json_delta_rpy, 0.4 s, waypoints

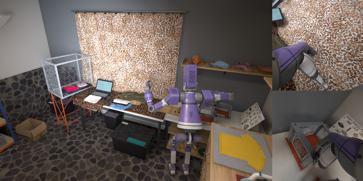R 407 -492 152, 0 0 -100, 7 -100 0, 33, tips 15 23 124, 24 72 126, 6 71 125, -10 40 65. L 559 412 423, 67 -74 -2, -74 -67 0, 96, tips 15 12 123, 21 -106 124, 4 -106 125, -13 -107 122. Base. Camera -1641 557 1340, 90 4 -43, 4 -100 1

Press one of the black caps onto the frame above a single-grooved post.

{"right": {"position": {"x": -0.6, "y": 1.9, "z": 31.1}, "rotation": {"roll": 0.1, "pitch": 0.0, "yaw": 0.0}, "grip": 0.33, "thumb": {"thumb_x": -0.1, "thumb_y": 0.3, "thumb_z": 0.0}, "index": {"index_x": 0.0, "index_y": -0.7, "index_z": -0.2}, "middle": {"middle_x": -0.5, "middle_y": -0.3, "middle_z": 0.7}, "ring": {"ring_x": 0.0, "ring_y": 0.0, "ring_z": 0.2}}, "left": {"position": {"x": 0.0, "y": -0.1, "z": 0.0}, "rotation": {"roll": 0.1, "pitch": 0.1, "yaw": 0.0}, "middle": {"middle_x": 0.0, "middle_y": 0.1, "middle_z": 0.0}}}
